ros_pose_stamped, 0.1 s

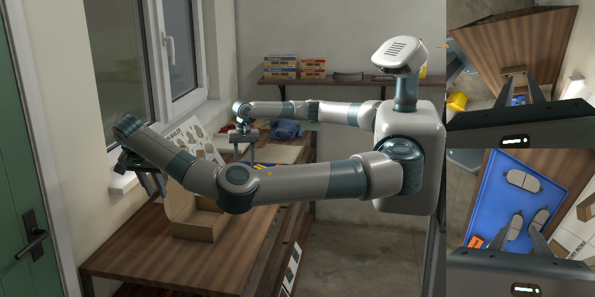R 657 -346 84, 0 0 -100, 95 31 0, 54. L 763 271 245, -1 -42 -91, 100 -2 0, 35. Base. Camera 167 1353 821, 31 -89 -34, -95 -31 -6
right_pose: {position: {x: 0.6573, y: -0.3464, z: 0.0842}, orientation: {x: 0.588, y: 0.809, z: 0.002, w: 0.001}}
right_gripper: {position: 0.0536}
left_pose: {position: {x: 0.7634, y: 0.2706, z: 0.2450}, orientation: {x: 0.698, y: 0.682, z: -0.156, w: 0.151}}
left_gripper: {position: 0.0348}
base: {forward: 0.0000, left: 0.0000, turn_left: 0.000}

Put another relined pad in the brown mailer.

right_pose: {position: {x: 0.6508, y: -0.3836, z: 0.0816}, orientation: {x: 0.646, y: 0.763, z: 0.001, w: 0.001}}
left_pose: {position: {x: 0.7634, y: 0.2703, z: 0.2454}, orientation: {x: 0.698, y: 0.682, z: -0.157, w: 0.152}}
